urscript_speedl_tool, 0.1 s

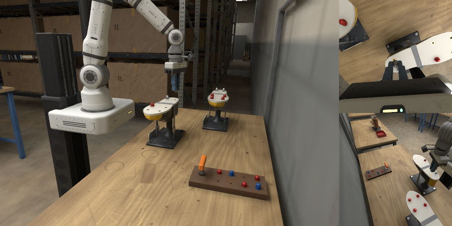R 30 203 1027, 0 100 0, -61 0 -80, 13. Camera 442, 0 30 95, 100 0 0

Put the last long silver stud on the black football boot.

speedl(in_tool([-0.020, -0.007, 0.027, 0.02, 0.00, -0.25]), a=5)
rq_move(255)
